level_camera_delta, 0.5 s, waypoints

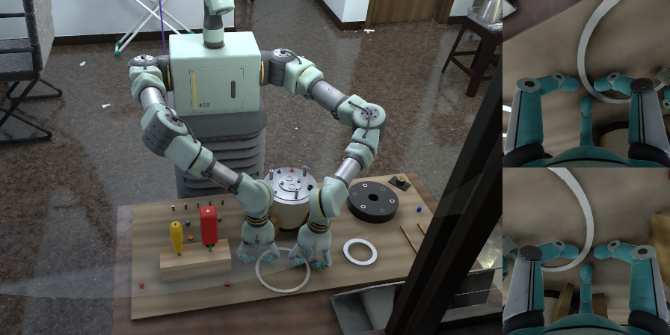R 50 1028 805, 7 100 -5, -84 8 54, 27, tips 0 -21 133, 19 11 132, -19 11 132. L 189 1028 790, -8 100 -2, -94 -9 -33, 27, tips 0 21 133, 19 -11 133, -19 -11 133. Base. Camera 1046, 2 65 76, 100 -3 0

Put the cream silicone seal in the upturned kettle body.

R500507501500500500485t500507499i492496500m508496500 L500507501500500500484t500493500i492504500m508505500 B500500500
